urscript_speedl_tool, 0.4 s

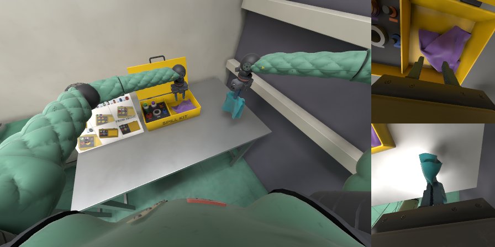R 312 507 599, 0 100 0, 92 0 38, 4. L -44 618 714, 0 100 0, 93 0 37, 46. Base. Head -5 52. Camera 755, 0 79 61, 100 0 0

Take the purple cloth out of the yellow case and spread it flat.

speedl(in_tool([0.000, 0.000, 0.000, 0.00, 0.00, 0.00]), a=5) # right
rq_move(241) # right
speedl(in_tool([0.032, 0.046, 0.007, -0.04, 0.01, 0.88]), a=5) # left
rq_move(162) # left
set_base([0.000, 0.000, 0.000])
set_head([0.00, 0.00])
